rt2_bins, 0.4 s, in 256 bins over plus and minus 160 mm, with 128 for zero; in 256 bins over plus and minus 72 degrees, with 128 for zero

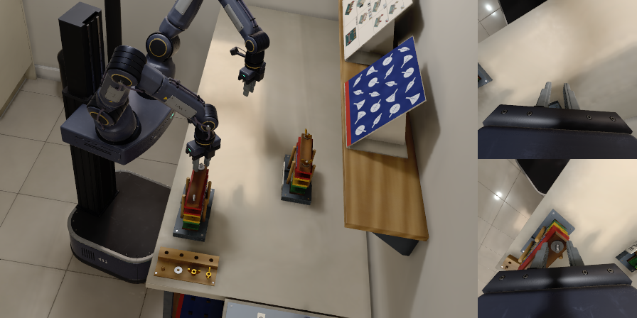R 410 -189 185, -1 0 -100, 50 86 0, 36. L 430 202 242, 0 0 -100, 26 96 0, 24. Base. Camera 822 -1353 1535, -16 67 -72, 92 36 13

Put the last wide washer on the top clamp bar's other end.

0 129 128 140 128 128 128 172 128 128 128 128 128 128 200 128 128 128
